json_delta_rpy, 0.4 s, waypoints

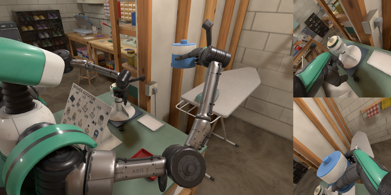R 624 -152 523, 8 93 -37, 100 -9 -1, 91, tips 15 -11 123, 20 95 126, 3 95 126, -13 93 122, -28 94 107. L 509 160 213, 0 0 -100, -42 -91 0, 16, tips 15 -25 125, 15 -68 125, 6 -44 74, -10 -40 66, -21 -39 60. Base. Camera -12 -542 738, 61 61 -50, 71 -71 0

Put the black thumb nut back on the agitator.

{"right": {"position": {"x": 0.1, "y": -0.1, "z": 0.3}, "rotation": {"roll": 0.1, "pitch": 0.0, "yaw": 0.0}, "grip": 0.79, "thumb": {"thumb_x": 1.5, "thumb_y": 35.0, "thumb_z": 4.0}, "index": {"index_x": -0.1, "index_y": -19.8, "index_z": 1.0}, "middle": {"middle_x": 0.7, "middle_y": -11.9, "middle_z": -1.0}, "ring": {"ring_x": 0.1, "ring_y": -3.8, "ring_z": 0.2}, "little": {"little_x": 0.0, "little_y": 0.8, "little_z": 0.1}}, "left": {"position": {"x": -27.1, "y": 9.1, "z": -97.4}, "rotation": {"roll": 0.0, "pitch": -0.3, "yaw": 28.4}, "grip": 0.25, "thumb": {"thumb_x": 0.0, "thumb_y": 6.2, "thumb_z": 0.0}, "index": {"index_x": -0.1, "index_y": -5.8, "index_z": -0.2}, "middle": {"middle_x": -0.1, "middle_y": 0.2, "middle_z": -0.1}, "ring": {"ring_x": -0.1, "ring_y": 0.0, "ring_z": 0.5}, "little": {"little_x": 0.3, "little_y": 0.0, "little_z": 0.1}}}
